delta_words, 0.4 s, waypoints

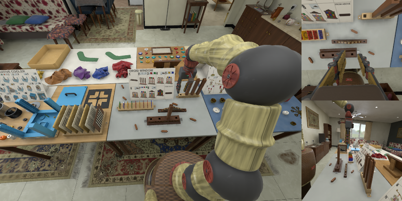R 219 607 530, -1 100 0, 100 1 5, 36. Base. Camera 915, 0 81 58, 100 0 0

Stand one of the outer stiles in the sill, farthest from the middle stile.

R right 92 up 3 away 119 tipaway 0 B500500500
